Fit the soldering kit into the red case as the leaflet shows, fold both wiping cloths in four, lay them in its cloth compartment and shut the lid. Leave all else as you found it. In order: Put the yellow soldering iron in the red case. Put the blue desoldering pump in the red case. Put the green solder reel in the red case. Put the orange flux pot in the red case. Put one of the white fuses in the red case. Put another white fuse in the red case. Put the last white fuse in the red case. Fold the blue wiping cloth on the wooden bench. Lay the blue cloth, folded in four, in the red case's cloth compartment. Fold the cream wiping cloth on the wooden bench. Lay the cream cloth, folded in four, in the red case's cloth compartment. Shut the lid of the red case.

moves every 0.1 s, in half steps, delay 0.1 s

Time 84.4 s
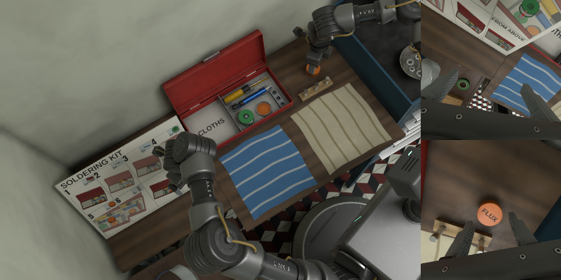C570 R545846437500600500543500590060e603759431 L442805325500600500567500575110e467729267

R499508499
R497518500
R497528500
R497532500
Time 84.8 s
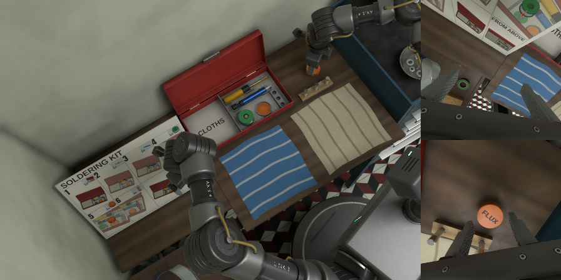C570 R544849437500600500543500590060e602760431 L442805325500600500567500575110e467729267

R497528500e493510501
R500520500
R499510499
R501504499
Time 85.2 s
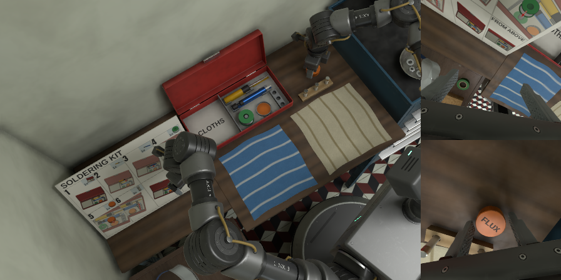C570 R544854437500600500543500590060e601763431 L442805325500600500567500575110e467729267

hold
R500498500500500500482
hold
R500500500
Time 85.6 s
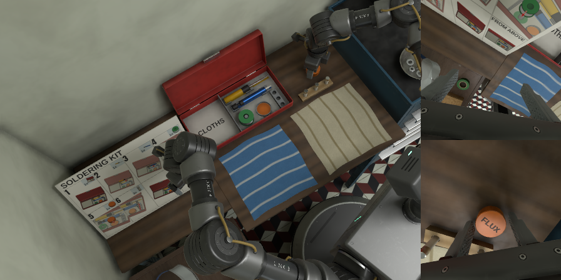C570 R544854437500600500543500590055e601763431 L442805325500600500567500575110e467729267

hold
hold
R500500500500500500493
R500500500500500500504
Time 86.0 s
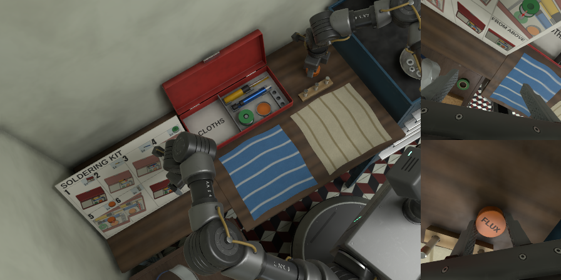C570 R544854437500600500543500590048e601763431 L442805325500600500567500575110e467729267

hold
hold
hold
hold
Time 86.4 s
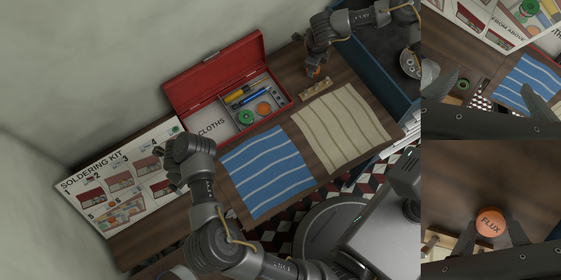C570 R544854437500600500543500590048e601763431 L442805325500600500567500575110e467729267

hold
hold
hold
hold
